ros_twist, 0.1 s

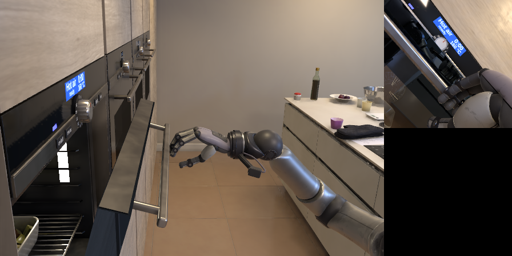R 504 -363 1307, 81 1 -59, 59 0 81, 21, tips 13 23 105, 18 55 105, 4 56 105, -10 56 102. Camera 520 375 1604, -6 -95 -29, -100 5 2

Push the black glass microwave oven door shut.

twist: {linear: {x: 0.135, y: 0.008, z: 0.035}, angular: {x: 0.04, y: -0.08, z: -0.07}}
gripper: {position: 0.022}
thumb: {thumb_x: 0.000, thumb_y: 0.000, thumb_z: 0.000}
index: {index_x: 0.000, index_y: 0.000, index_z: 0.000}
middle: {middle_x: 0.000, middle_y: 0.000, middle_z: 0.000}
ring: {ring_x: 0.000, ring_y: 0.000, ring_z: 0.000}
